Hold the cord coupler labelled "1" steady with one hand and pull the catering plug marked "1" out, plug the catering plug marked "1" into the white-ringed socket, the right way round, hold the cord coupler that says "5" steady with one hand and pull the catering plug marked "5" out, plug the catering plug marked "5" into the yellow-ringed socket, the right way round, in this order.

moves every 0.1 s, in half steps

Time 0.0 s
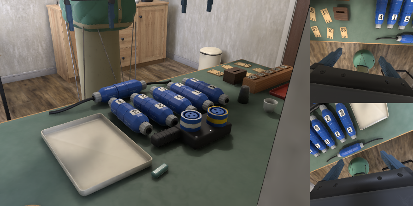C527 R454544460500600500410500456110e331505490 L543541537500600500410500456110e618501638

R499498502 L499498502
R499502502 L499502502
R499514502e512522496 L499514502e497522490
R499530502e512540496 L499530502e497540490
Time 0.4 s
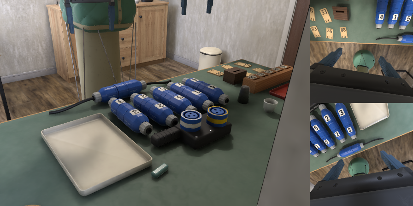C527 R454547460500600500410500456110e332506490 L543544537500600500410500456110e618502638

R499544502e512552496 L499544502e497552490
R499550502e510554497 L499550502e498554493
R499554502e510556497 L499554502e498556493
R497548503e510554497 L499548502e497554490
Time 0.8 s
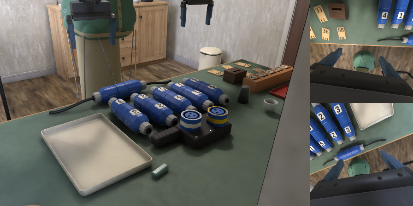C527 R454559460500600500410500456110e332517490 L543556537500600500410500456110e618513638

R499540504e510548497 L497540501e497548490
R499538502e512546496 L497536503e497546490
R499530502e512546496 L499530504e497546490
R499516502e512532496 L499516502e497530490
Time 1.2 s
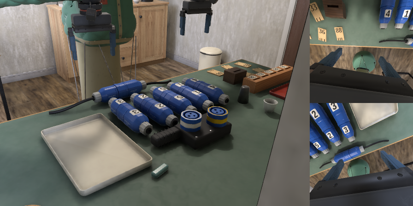C527 R454567460500600500410500456110e332526490 L543564537500600500410500456110e618522638

R499502502
hold
hold
L499500502
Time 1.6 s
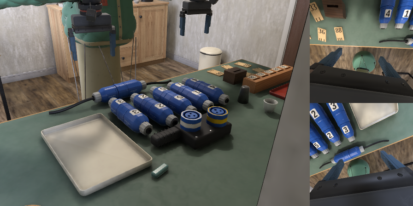C527 R454567460500600500410500456110e332527490 L543564537500600500410500456110e618523638

R499498502500500500496 L500500500500500500497
R509500505498500499500 L500502489500502506500
R524504511495498496493 L499508474503504516491
R544510519491496495500 L499518452507508526500
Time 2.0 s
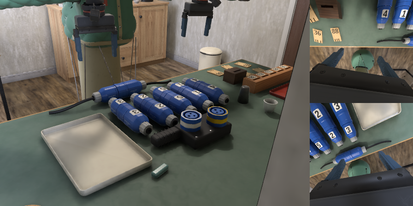C527 R457568461502600498410501455100e333527490 L543565533492600502409494458101e618525637

R559514525488496493490 L500526434507510537491
R577518529486494492500 L500532416509512544500
R589520536485492490490 L502534405513512545491
R594520540483492489500 L501530400514512542500e461550404
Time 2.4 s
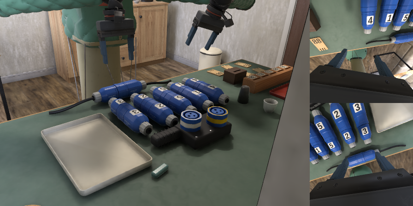C527 R475572467508599487413501451080e343530487 L544573514461591513412468464083e614534625

R596520541481494488492 L499530395514512535492e452544394
R592520539482494487500 L498526397515506523500e443530384
R590522538482492487496 L498524397519502512496e433520378
R592520539482492487500 L500518393520498499500e421506370
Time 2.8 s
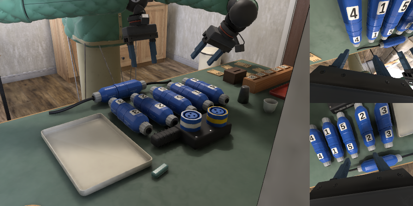C527 R493577474516596476415501447068e358533484 L544578493448582525417459463071e603540603

R594520540481492488500 L501516391522492487500e410488365
R594518540481492488500 L501514391523486474500
R594518540482492487500 L499512390524482464500
R577524529485494490500 L497514407520480463500
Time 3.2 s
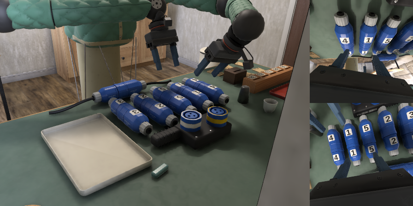C527 R514582482526590464418500442068e375536482 L545583469458583536416479450071e583536576

R559530518489496494497 L494520425518482464497
R540532509493498495497 L494524453511486472500
R519528501 L491526484504492484500
R507516498 L497520503
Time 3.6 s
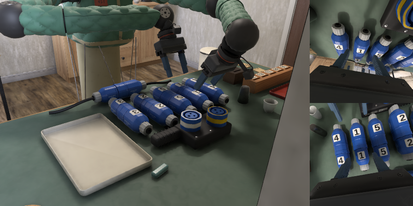C527 R524590484529587460419500441065e384540483 L543589458469586540420499440068e569534563

L500508506e477506481
hold
hold
R499498502 L497498503
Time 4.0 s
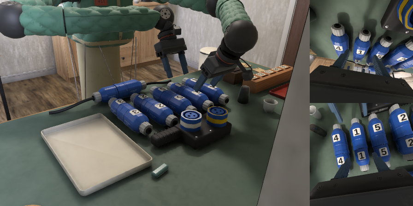C527 R524590484530587460419500441065e384541483 L543590458470587540420500440068e569534563

hold
R499498502
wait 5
R499494502 L499494504
hold
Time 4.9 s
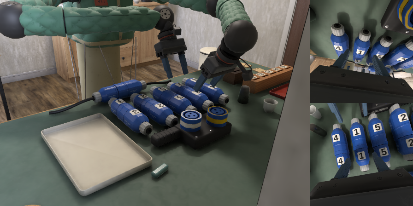C527 R524590484530587460420500441065e384541483 L543590458470587540420500440068e570534564

hold
L499496504
hold
R499500502 L499500504
R503512499 L495512507
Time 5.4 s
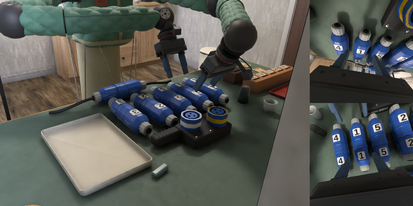C527 R524590484530587460420500441065e384541483 L543590459470587540420500440068e570534564

R506528496 L493526512
R509540493 L492538516503502499500
R511544489 L489544517
R509544488 L485546516500500500500
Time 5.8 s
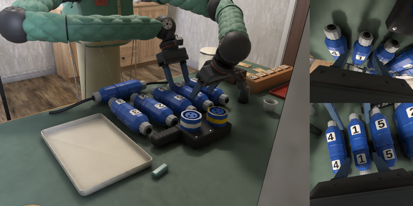C527 R526598482529587460420500441065e385545483 L541598461471586541419501441068e571538565

R509544488 L487546517
R507538492 L491536514e485526494
R505526493 L494524511e484518492
R501512496 L497512507e482514487
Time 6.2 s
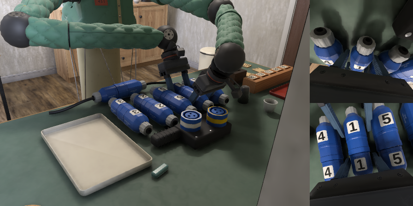C527 R528607479529587460419500441065e387549484 L539607464470586541419500441068e572542567

hold
hold
R499496502500500500460 L499496502500500500460
R499496502500500500460 L499496502500500500460
R499496502500500500460 L499496502498500499460
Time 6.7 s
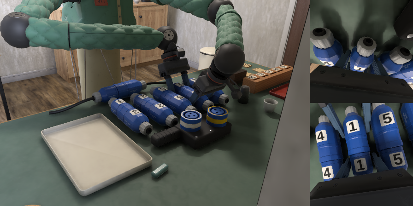C527 R528607479530587460420500441053e387549484 L539607464470586541419500441057e572543567

R499498502500500500460 L499496502498500499490
R499498502500500500490 L499496504500500500490
R499496502500500500490 L499498504500500500490
R499498502500500500490
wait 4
R493498508 L499496502
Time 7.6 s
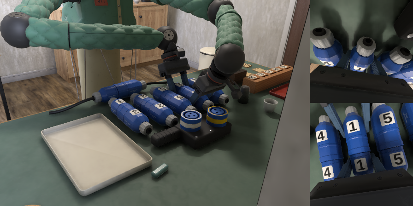C527 R528607479530587460420500440053e387549484 L539607464470586541420500441057e573543567

R487498517 L500496500
R484498524500498500500 L505496498
R482498530
R479498533 L512498492
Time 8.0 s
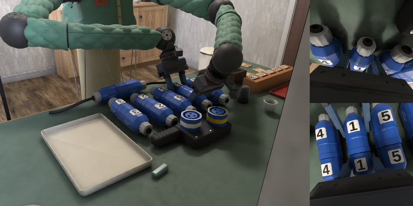C527 R526607481531586459420500440053e385550484 L538607465470586541419500441057e573543567

R478496535 L518498487
R482496532
hold
hold
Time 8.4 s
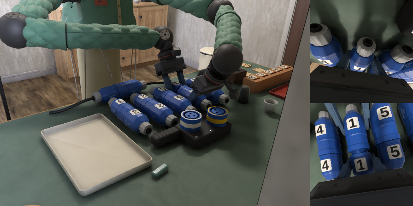C527 R525607482531586459420500440053e384550484 L538607465469585542419500441057e572543567

hold
R485498529
R481498533 L518498486
R478496535
R481496533 L518498486
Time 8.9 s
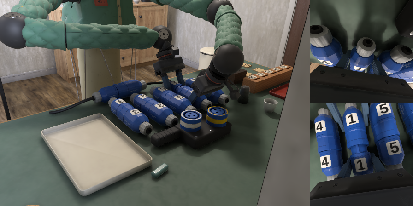C527 R524607484531586459420500440053e383550484 L538607465469585542419500441058e572543566

hold
L500498500497500497500
hold
hold
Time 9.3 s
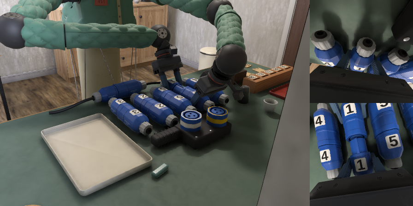C527 R522607487530587460420500440053e382550484 L540607463470586541420500441057e571543566

R499496502
hold
R499486502 L499498502498500499511
R499466502
R498440499503502499500
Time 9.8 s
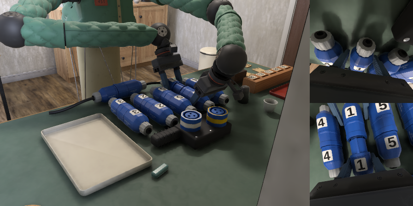C527 R522605487530587460420500440053e382548484 L540607463470586541420500440068e572543566

R498414493507504498500
R500408477518510498500 L502486501
R504420456533520498500 L506470496
R505432442544528495500 L511448487
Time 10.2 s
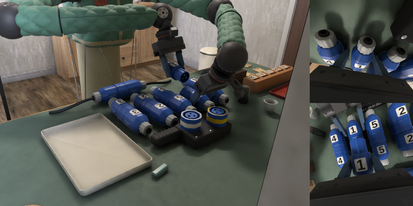C527 R522589483529590467417507445053e381541483 L540605462470586540420500440068e572541566

R504440438549530495500 L515426482
R503446437547530494500 L527420502496496505500e498470493
R504450438547530494500 L545436539489492513500e553486546
R508456439547530494500 L562460573484488520500e590512585
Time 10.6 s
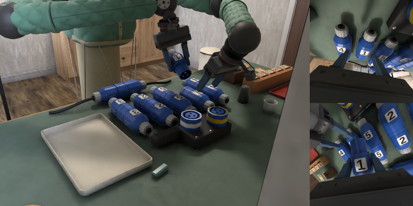C527 R523576467529596498407528475053e383541483 L547590463465587536422494438068e578535571

R507462441546530496500 L561476587484488524500e590528596
R506468438546532496500 L546478594485490522500e583530602
R508474439544532497500 L523470598489490517500e574524605
R507480436546534496500 L487456585495494509500e550508577
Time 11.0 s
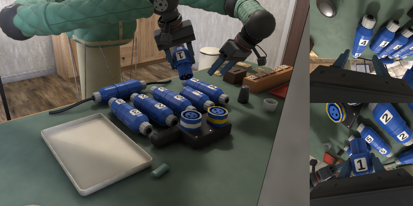C527 R525569453534591524406533509053e388543483 L557585483450584523429476434068e600538597

R507486441544534495500 L440448552503502497500e508488512
R503492437543534495500 L407446520509508486500e477474459
R507496436544534495500 L397448506513510482500e460466431
R510502440543534495500 L406458499515510482500
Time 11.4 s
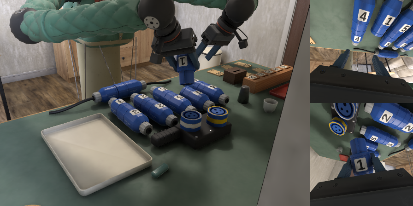C527 R526567441544580541412529539053e396546485 L543575489456585528426483435068e599532595

R512502440543536495500 L419460495513510483500
R506504438542538497500 L432468493509508486500
R506508440540536496500 L453478495505506491500
R505516446536532495500 L473484498504502495500
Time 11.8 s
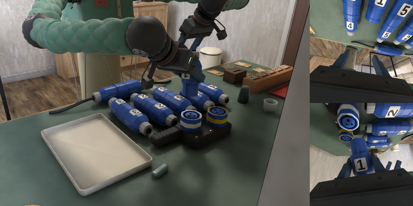C527 R529569426561560552430511570053e405550487 L527568488469587538420498440068e592527585

R506526457529526496500 L485492499
R502532471520518497500 L496498500500500500500
R504532491509508499500 L500498504
R501522503502504501500
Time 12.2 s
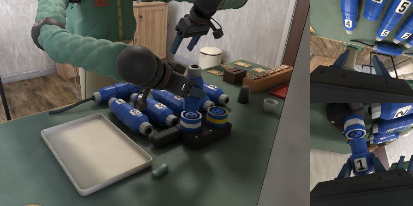C527 R530577418569550552440500580053e410554489 L525568488470587539420499440068e591526584

R499506504500502500500
L497496501
hold
hold
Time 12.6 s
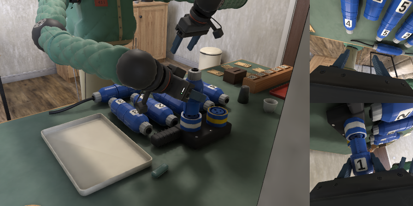C527 R530578418570550551441500581053e410554489 L525567488469587539420499440068e591526584

hold
R498502506
R498510506498498499500
R499512504
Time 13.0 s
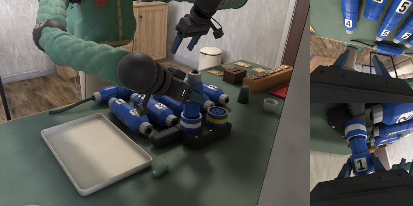C527 R530580419569550552440501580053e410555489 L525567488469587539420499440068e591526584

R499510504
R498510506 L499498502
R498510506
hold
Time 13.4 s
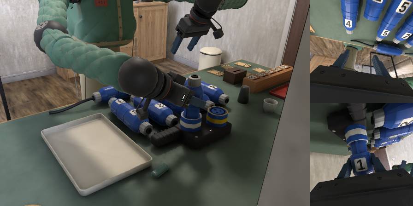C527 R530583419569550552440500580053e411556489 L525568488469587539420499440068e591526584

L499496502
hold
hold
R497508503
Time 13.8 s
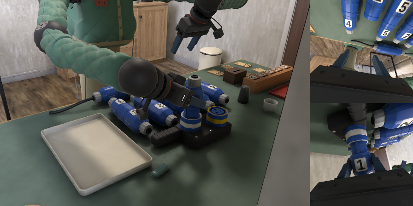C527 R530583419569550552440501580053e411556489 L525567488469587539420499440068e591526584

R497520503
R497526503
R499532504
R499540504
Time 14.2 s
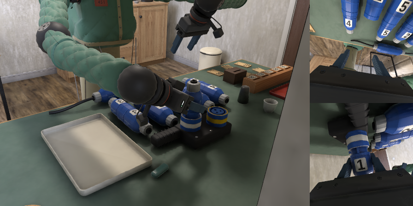C527 R530587419570549552440501580053e412558490 L525567488469587538420499440068e591526584

R499544504
R498554506
R498560506
R498554506
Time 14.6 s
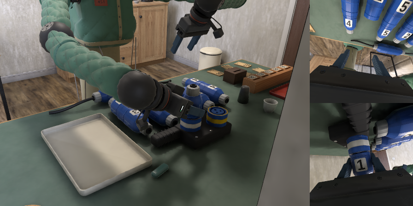C527 R530590419570548552440501580053e415558491 L525567488469587538420499440068e590527583

hold
hold
R498524506499500504500
R498512506499500502500
R498500506500500500500
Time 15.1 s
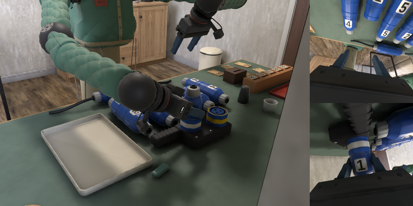C527 R530590419570548552440501580053e414559491 L525568488469587539420499440068e590527583

R496490505
R496488505
hold
hold
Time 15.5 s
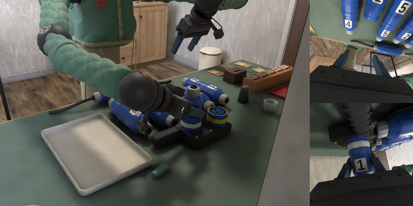C527 R530590418570549553440500580053e412559490 L525568488469587539420499440068e591526584

R497488507499500497500
hold
hold
R495492507500500500500
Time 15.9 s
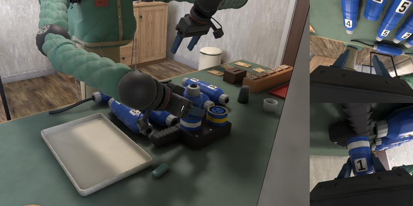C527 R530590419570549552439501580053e411559490 L525567488469587539420499440068e591526584

hold
hold
hold
R499492504501500498513 L499502491499498504500
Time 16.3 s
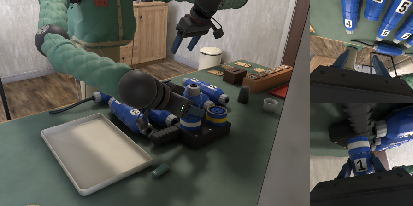C527 R530590419569550552439501580053e411560490 L525567488469587538420498440068e591526584

L498508478497494507500
L498514465498490510500
R495498502 L498518454498488512500
R487484495501500498500 L498524444495488513500
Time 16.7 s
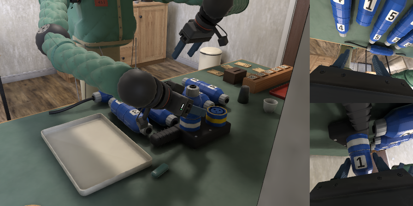C527 R530589419570549553439501579066e411559490 L525571479459585534426491434068e588530581

R476464484 L500528434495488513500
R461444474 L501526430496490509500e446526445
R446432473500502504500 L502528428499496504500e430518431
R427452483500508523500 L504526427500504496500e412508417
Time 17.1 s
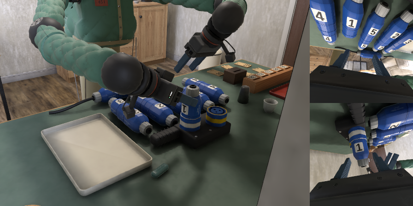C527 R522578414570549552440500580066e407553488 L526577465452582531430486430068e580535572

R414486495500516540500 L506526427502510488500e393498410
R409504504501518549500 L507520432504514484500
R411518514499518553500 L506522445505516482500
R417522522497522554500 L505530465504514484500
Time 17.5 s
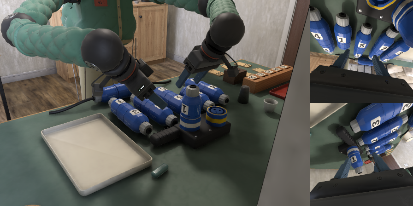C527 R501580414552574543457479588066e388549484 L527584448465585539422496438068e560533556

R421520528494524551500 L501532487500510489500
R429516535490526550500 L499526502
R432516543486528548500 L495516507499502497500
R446514552483534540500 L495508507
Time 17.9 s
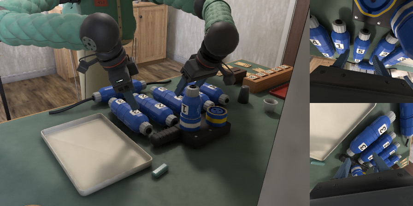C527 R486585422529592527485476596066e369543483 L527589448469586540420499440068e555534554

R463510563477538532500 L500502504
R486506576474542522500
R506500586474548512500 L500498504
R525498591476550502500
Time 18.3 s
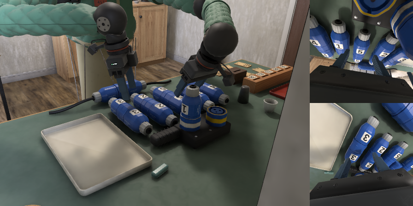C527 R484586438521598501521495598066e355539484 L526590448469587539420499440068e555535554

R537496593479550494500
R549492596481550488500
R553490593483552483500
R559488593484552479500 L500496504
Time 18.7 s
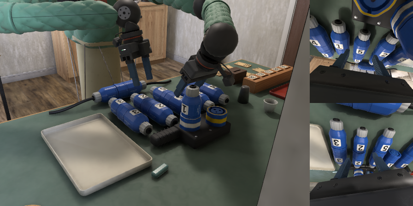C527 R495585458526594477556504583066e354539485 L527590448469587540420499440068e554535553

R560488589487550478500
R559496580489544479500
R552508565490538481500
R535520537493524489500 L499498502
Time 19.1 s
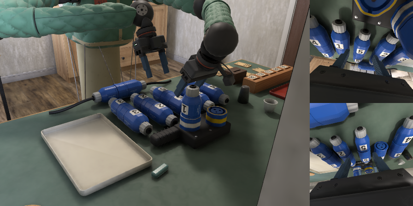C527 R506586473530587461579500562066e364544484 L527590448469587539420499440068e554535553

R517526511e523520500
R504516500498502499500
R502504501
hold
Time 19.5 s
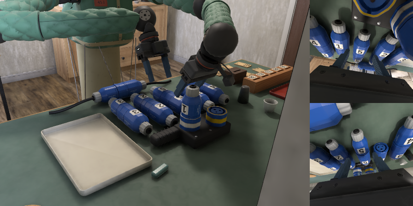C527 R508589473530586459580501560066e366546484 L527590448469587539420499440068e554535553

R501496503
hold
hold
R503512499 L496512509
R508528495500498500500 L494528515501498498500
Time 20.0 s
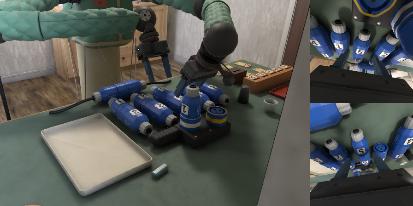C527 R508590473530586459580501560066e366546484 L526591448469587539420499440068e555535554

R512542492 L494540517e484524492
R511546489 L494542517
R511548489 L489544517
R511544489 L489542517
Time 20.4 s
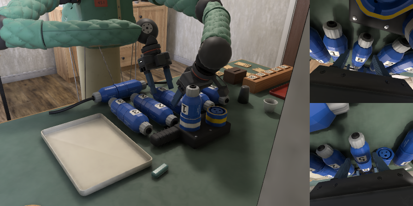C527 R510601470530587460580501561066e368552485 L525601451470587540420500440068e557540556

R510536491e518516503 L491534514
R507526494e516512502 L496524511
Re512512502 L497510507
R499502502 L500502504
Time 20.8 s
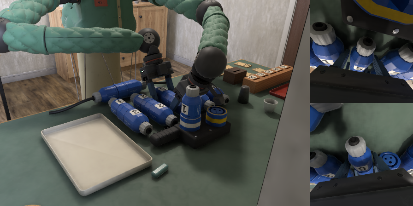C527 R512607468530587460580501561066e369554485 L523607453470587540420500440068e558543557

hold
R499498502500500500460 L500498504499500502460
R501498503499500502460 L500496504499500502460
R501496503499500502460 L500496504500500500460
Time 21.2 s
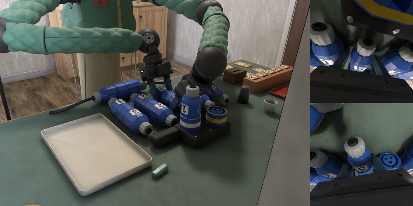C527 R511607468530587460580501561053e369554485 L523607453469587539420499440068e559543557

R501496503500500500490 L499498502500500500460
R501496503500500500490 L499498502500500500490
R500496504500500500490 L500498504500500500490
L500498504500500500490
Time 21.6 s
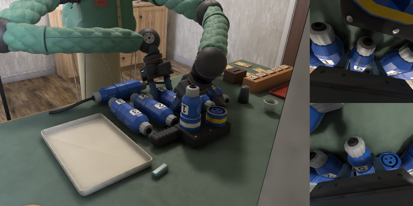C527 R511607468530587460580501560053e369554485 L523607453469586540420499440057e558543557

hold
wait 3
R499490504507500505500 L499496504505500504500
R499482504514498509500 L498494506512498509500
R499476504517498513500 L498492506517498513500
